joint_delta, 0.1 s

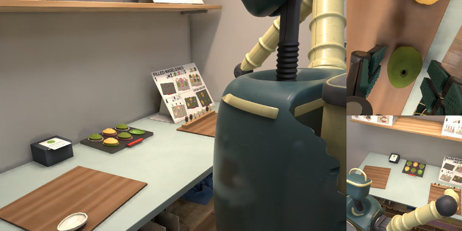R joints 162 34 -15 117 -41 -42 78, 579 -514 53, 0 0 -100, -95 -31 0, 66. Torso joints 530. Base. Camera -312 592 514, 76 -58 -29, -62 -78 -5

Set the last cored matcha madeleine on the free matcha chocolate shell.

R494500499503497509502500 B500500500
